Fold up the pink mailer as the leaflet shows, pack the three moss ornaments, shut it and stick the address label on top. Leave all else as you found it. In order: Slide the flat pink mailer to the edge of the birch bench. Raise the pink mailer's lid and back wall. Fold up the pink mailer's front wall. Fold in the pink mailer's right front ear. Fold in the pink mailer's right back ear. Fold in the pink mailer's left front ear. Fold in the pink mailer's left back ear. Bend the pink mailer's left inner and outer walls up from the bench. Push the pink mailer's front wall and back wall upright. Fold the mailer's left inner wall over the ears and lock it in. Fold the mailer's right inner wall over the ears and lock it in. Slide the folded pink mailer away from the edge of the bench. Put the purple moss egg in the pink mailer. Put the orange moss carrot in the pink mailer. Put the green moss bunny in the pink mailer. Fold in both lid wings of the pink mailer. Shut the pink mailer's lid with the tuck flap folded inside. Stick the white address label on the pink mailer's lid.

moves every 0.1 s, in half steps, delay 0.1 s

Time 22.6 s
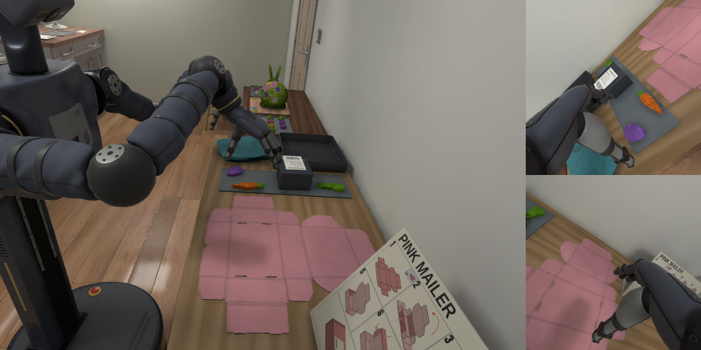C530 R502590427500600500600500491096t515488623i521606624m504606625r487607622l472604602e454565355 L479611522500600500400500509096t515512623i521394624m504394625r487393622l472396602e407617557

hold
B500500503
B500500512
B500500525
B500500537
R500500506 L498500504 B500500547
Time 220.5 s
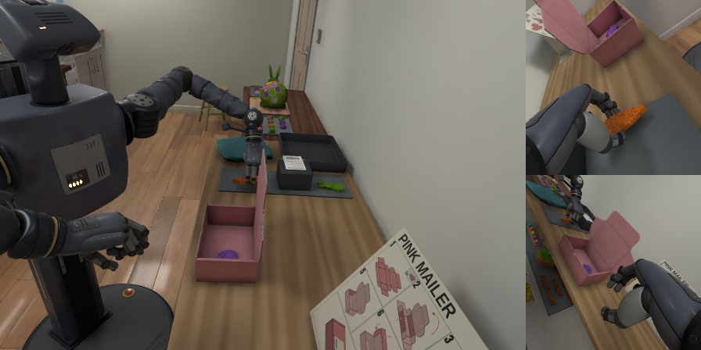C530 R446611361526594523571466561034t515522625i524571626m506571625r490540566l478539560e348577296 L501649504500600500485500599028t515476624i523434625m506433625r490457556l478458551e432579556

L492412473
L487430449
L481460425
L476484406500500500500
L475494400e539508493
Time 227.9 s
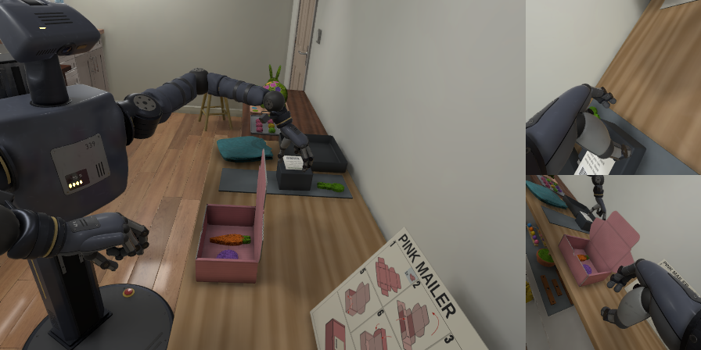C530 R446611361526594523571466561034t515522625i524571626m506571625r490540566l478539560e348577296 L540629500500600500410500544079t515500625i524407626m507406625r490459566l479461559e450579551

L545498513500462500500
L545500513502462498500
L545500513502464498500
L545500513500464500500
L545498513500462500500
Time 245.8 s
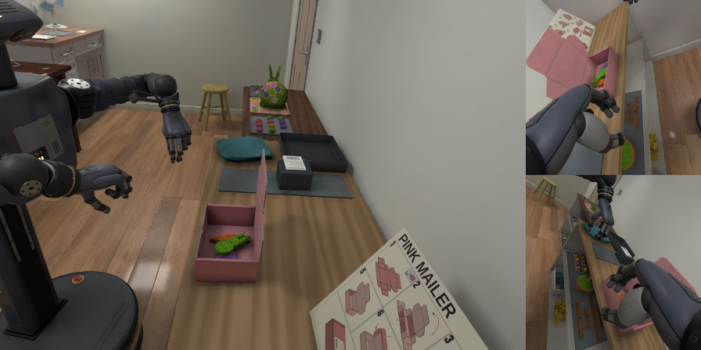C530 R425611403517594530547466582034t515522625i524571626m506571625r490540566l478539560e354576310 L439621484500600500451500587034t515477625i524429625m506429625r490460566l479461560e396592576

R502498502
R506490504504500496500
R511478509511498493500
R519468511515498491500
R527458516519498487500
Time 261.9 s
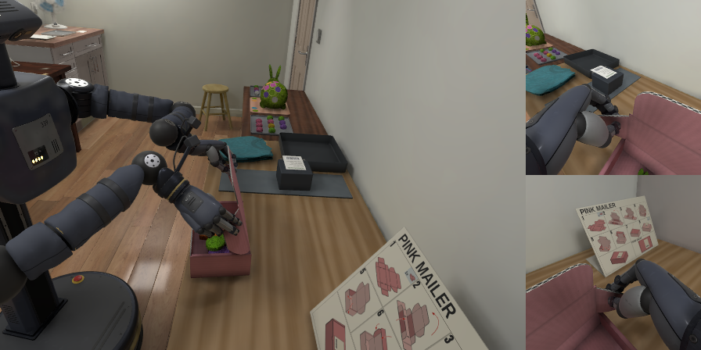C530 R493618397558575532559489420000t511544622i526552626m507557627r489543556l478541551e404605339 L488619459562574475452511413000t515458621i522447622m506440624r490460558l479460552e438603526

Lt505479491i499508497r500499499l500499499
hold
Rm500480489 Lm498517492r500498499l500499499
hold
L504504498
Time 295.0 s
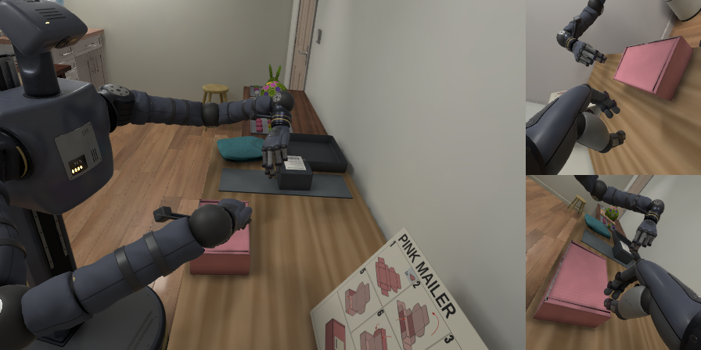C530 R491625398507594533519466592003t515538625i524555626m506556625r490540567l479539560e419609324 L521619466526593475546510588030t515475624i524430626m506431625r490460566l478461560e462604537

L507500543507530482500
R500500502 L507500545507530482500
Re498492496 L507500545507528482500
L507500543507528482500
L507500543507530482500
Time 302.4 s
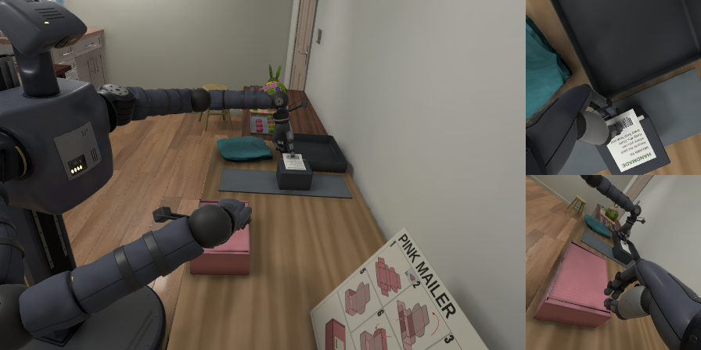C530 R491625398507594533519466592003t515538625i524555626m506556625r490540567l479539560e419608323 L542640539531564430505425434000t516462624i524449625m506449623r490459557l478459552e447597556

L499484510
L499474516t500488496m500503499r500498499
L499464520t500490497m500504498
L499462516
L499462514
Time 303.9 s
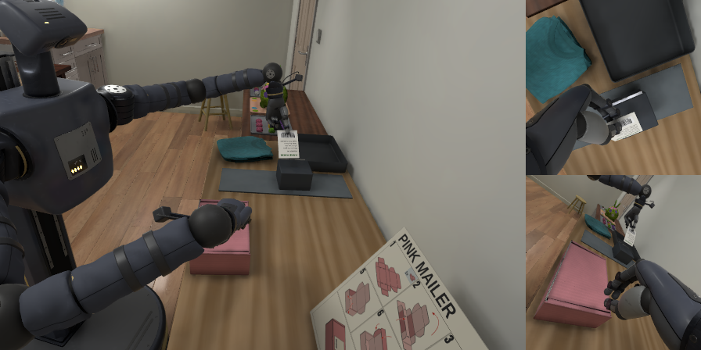C530 R491625398507594533519466592003t515538625i524555626m506556625r490540567l479539560e419608323 L532614531535563431508425435000t515460624i524450625m506449624r490457556l478458551e442590561

L450508410496492500500
L450506412496492500500
L450506412496492500500
L450506410494492500500
L452508411492488499500
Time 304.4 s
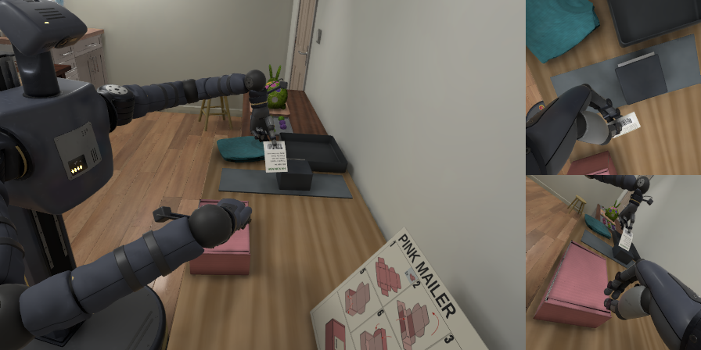C530 R491625398507594533519466592003t515538625i524555626m506556625r490540567l479539560e419608323 L519616507541561433513423438000t515461624i524450625m507449624r490457556l478458551e438591563

L450508410492482499500
L450506412492480499500
L450506412492480497500
L450506412492478497500
L450506410492478497500
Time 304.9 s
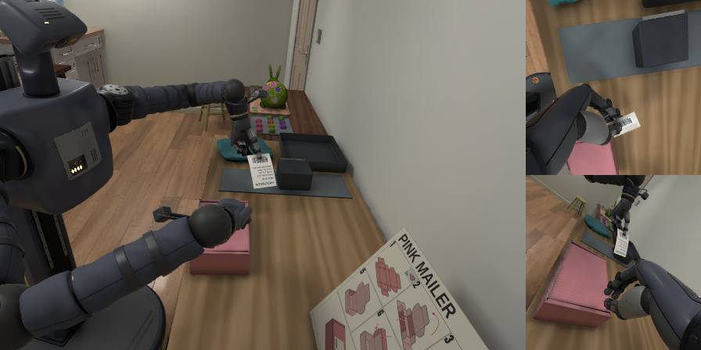C530 R491625398507594533519466592003t515538625i524555626m506556625r490540567l479539560e419608323 L506618482553556436521419446000t515461624i524450625m507449624r490457556l478458551e444594559

L450506410490476495500e551510451
L450508412490472495500
L453506419490470495500
L457506425488468493500
L461506429489466491500t501491497i498504499m499506496e554508409
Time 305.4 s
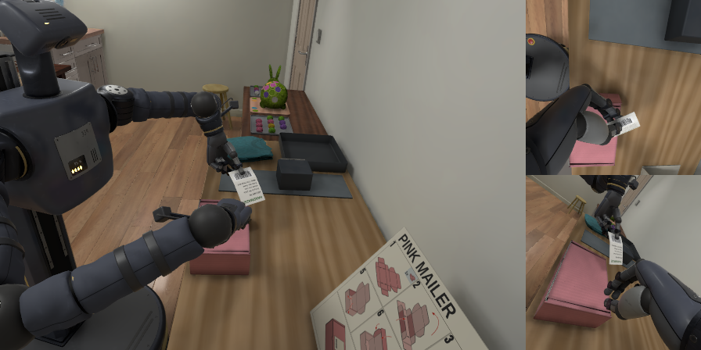C530 R491625398507594533519466592003t515538625i524555626m506556625r490540567l479539560e419608323 L493620458570548448529414459000t515461624i524450625m507449624r490457556l478458551e459598543

L460506431491466491500e553488403
L462506433491466491500e547468401
L464506437491466491500e539460398
L472504446493466489500e531464400
L477504454493466489500e520464405
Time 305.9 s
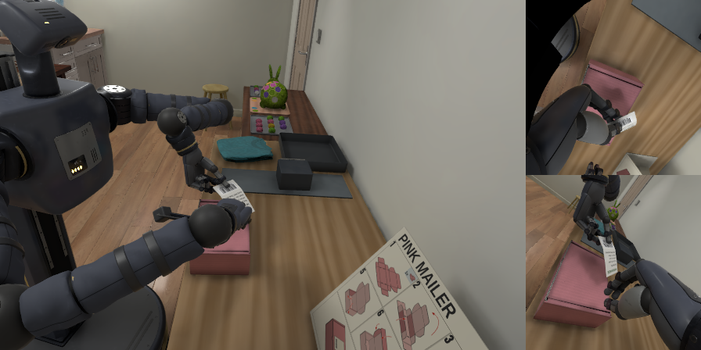C530 R491625398507594533519466592003t515538625i524555626m506556625r490540567l479539560e419608323 L484621440588537470531408477000t515461624i523449626m506450623r490457556l478458551e473593517

L478504462495466490500e514466411
L480504467495466488500e508472414
L484504469495466488500e500472416
L486504471497466488500e495468420
L486504473497466488500e491472423
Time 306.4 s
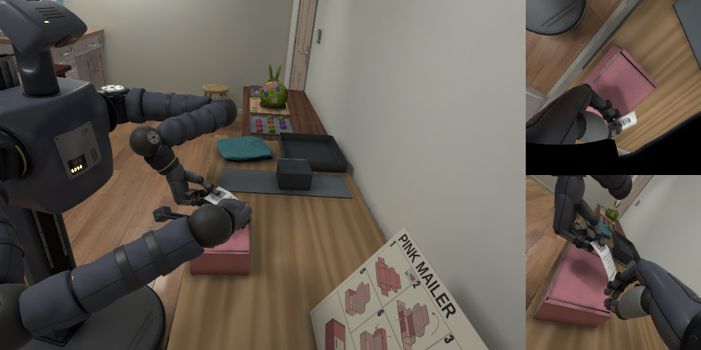C530 R491625398507594533519466592003t515538625i524555626m506556625r490540567l479539560e419608323 L479621430597525499525404491000t515461624i523449626m506450623r490457556l478458551e476584492

L488502471495466488500e487468427
L488504473495466488500e483462431
L490502475497470490500e480468437
L493500485498482494500e488482465
R500500500 L496500496e495492488
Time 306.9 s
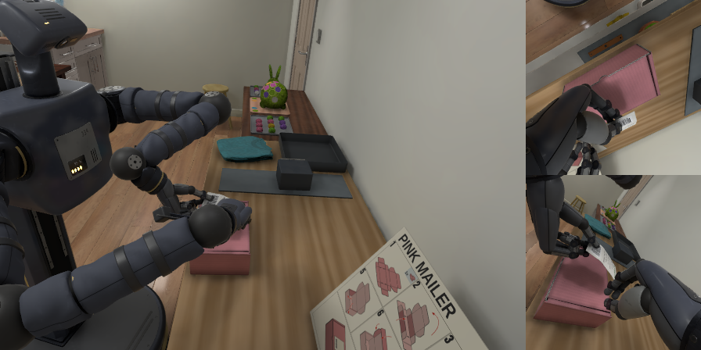C530 R491625398507594533519466592003t515538625i524555626m506556625r490540567l479539560e419608323 L475622423595514529515401500000t515461624i523449626m506450623r490457556l478458551e473576472

hold
hold
L502520498500496502500e497498492
L504540496500492506500e495496488
L504544494499490508500e495498486
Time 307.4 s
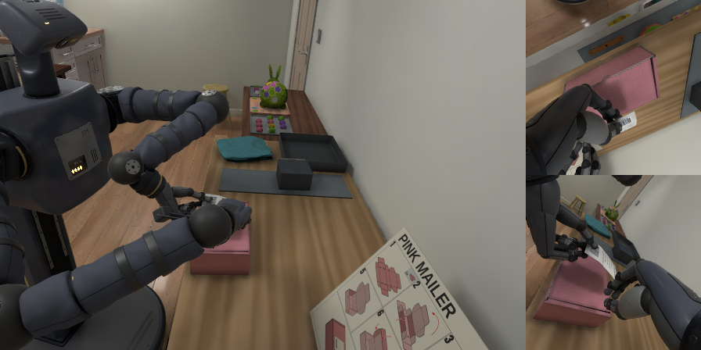C530 R491625398507594533519466592003t515538625i524555626m506556625r490540567l479539560e419608323 L475622423594513532514401501000t515461624i523449626m506450623r490457556l478458551e472574469

L504540496497492512500e498504494
L502532498497496520500e502498506
L500520500496498524500e503490514
L500508500497500516500e503494512
L500502500e502498506
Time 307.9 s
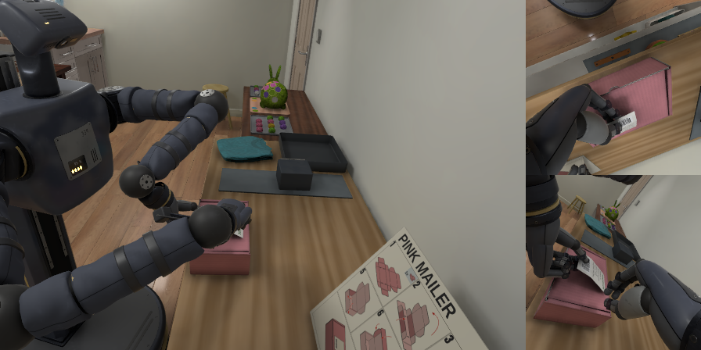C530 R491625398507594533519466592003t515538625i524555626m506556625r490540567l479539560e419608323 L476634422588527538528404504000t515461624i523449626m506450623r490457556l478458551e471573469

L500502500500500502500e500496502
L500500500e500498500
hold
hold
R506510536
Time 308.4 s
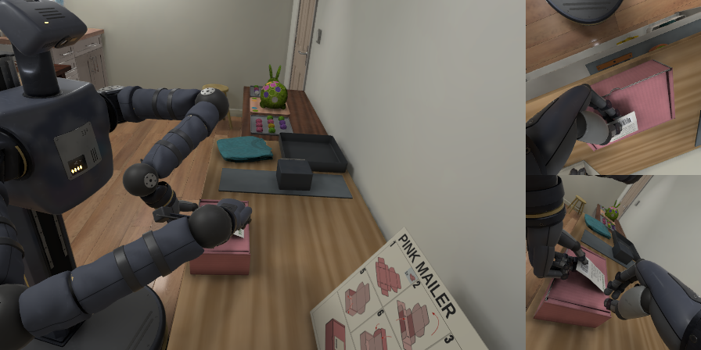C530 R491625398507594533519466592003t515538625i524555626m506556625r490540567l479539560e419608323 L476634422587530538531405504000t515461624i523449626m506450623r490457556l478458551e472573470

R511520573
R514522589
R514522585
R510528567
R507532547
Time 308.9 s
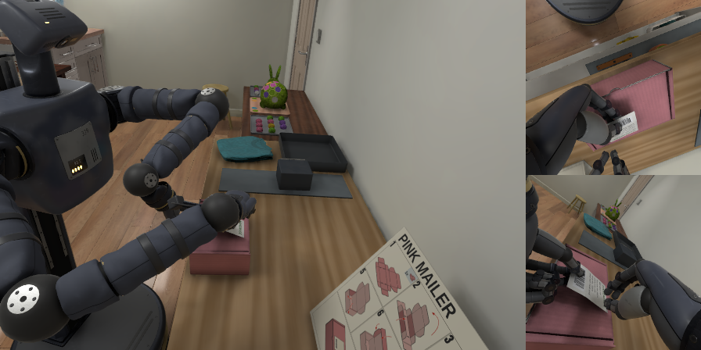C530 R493630416506594533519466592003t515538625i524555626m506556625r490540567l479539560e427611332 L476634422587530538531405504000t515461624i523449626m506450623r490457556l478458551e472573470

R504534524
R501534508
R498534500e494512498
R498532498e494510498 Lt500493498i500503499m499504498
R500520498 Lt500498499i500501500m500502499
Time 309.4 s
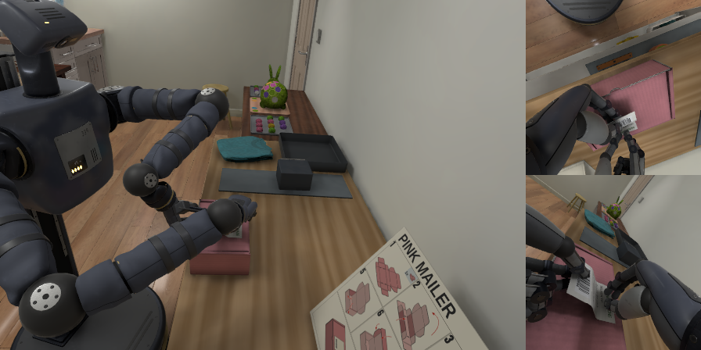C530 R494639422507594533519466592002t515539624i524555626m506556625r490540567l479539560e428615336 L476635422588530538531405504000t515461624i523449626m506449623r490457556l478458551e472573470

R500516502500500500500t499495501 Lt500501500i500499500m500500499
Rt499493502 Lt500502500i500496501m500498500
Rt498492502 Lt500503500i500494501m500497500
Rt498490503 Lt500504500i500494500m500495500
Rt498489503 Lt500512500i501481500m501485501r500502504l501502503
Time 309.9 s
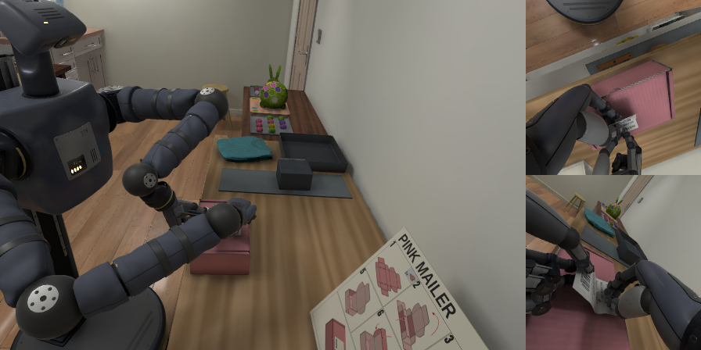C530 R494640422508594534519465592000t516544622i524555626m506556625r490540567l479539560e427616335 L475634422588530538531405504000t515463624i523449626m506448623r490457556l478458551e472573470

Rt498488503 Li500481498m500482502r500501503l500501503
Rt498487503 Li500486499m500479502r500502507l500501504
Rt498486504 Li500496499m500479502r500500504l500501502
Rt498486504 Lm499479502r500501503l501502504
Rt498486504 L500512500m499480502r500500502
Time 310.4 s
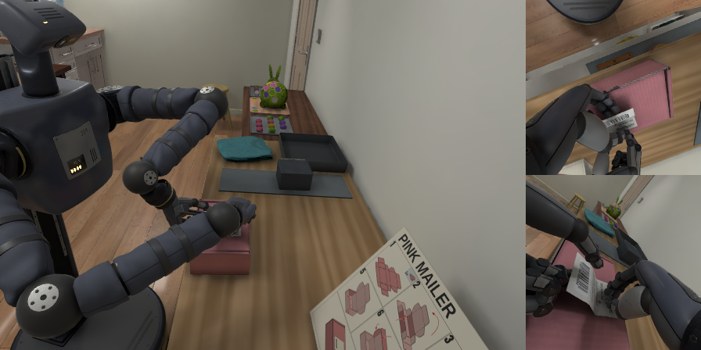C530 R494640422508594534519465592000t515542623i524555626m506556625r490540567l479539560e428616335 L476633422588530538531405505027t514475624i523430625m506437623r490459562l478460555e472572470

Rt498485503 Lm499480502r500500502l501501503
Rt498484503 L500514498m499480502r500500502
Lm499480502r500500502l500500502
Rt498483503 Lm499481502
Lm499481502r500501501
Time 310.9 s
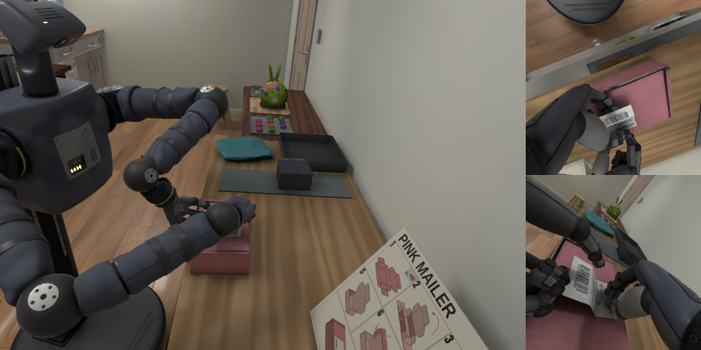C530 R494639422508594534519465592000t515541623i524555626m506556625r490540567l479539560e428616336 L476633423587531538531405505030t515476624i523430625m506432624r490459565l479461559e472572471

Rt498482504
hold
Rt499482504
Rt499481503 L496516496
Rt499481503 L482514493m498484499
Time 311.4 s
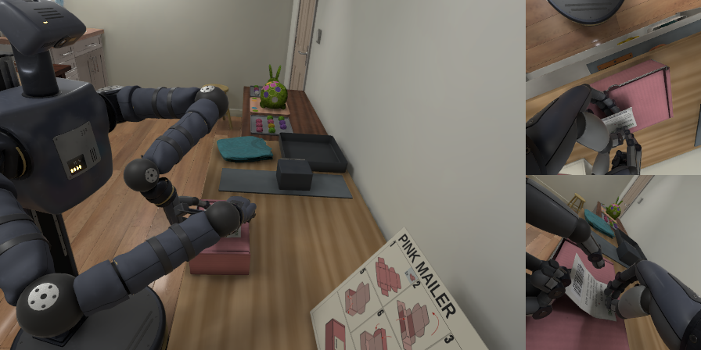C530 R494639423508594534519465592001t515540624i524555626m506556625r490540567l479539560e428616336 L476632423587531538531405505031t515476624i523430625m507429626r490460566l479461560e472572471

L467512490m498485499e496522476
Rt498480503 L458510491e498538476
L460504499m500486501e497532480
L460490527e498484500
Rt498479504 L460474555m500491501e493428518
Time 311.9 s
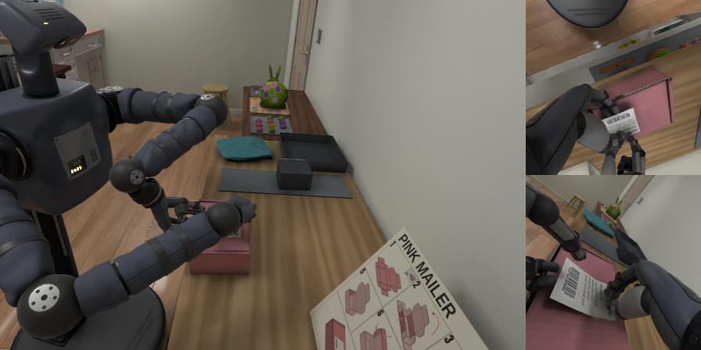C530 R494639423508594534519465592001t516540623i524555626m506556625r490540567l479539560e428616336 L468632422587531538531405505033t515476624i523430625m505424625r490460566l479461560e472577468

L465462572m501510500e486398531
Rt497478504 L469462578m501515499e483404541
L471462578e479412547
L471462578e483432551
L471462578e486450555
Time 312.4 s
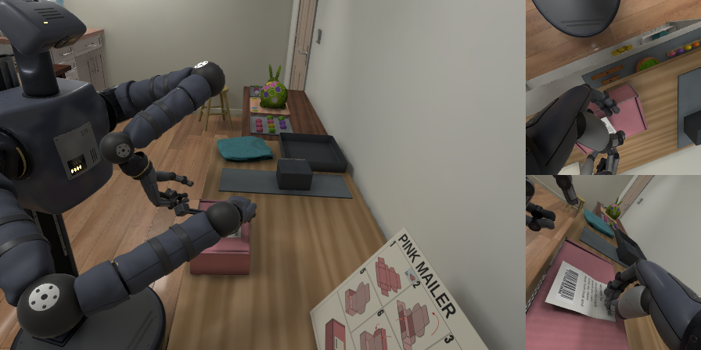C530 R494639423508594534519465592001t515539624i524555626m506556625r490540567l479539560e428616336 L458623440588530537530405504032t515476624i523430625m506428625r490460566l479461560e468554477

L473466570m500501500e476442553
Rt498479503 L485480543e478454533
L497492514
hold
hold
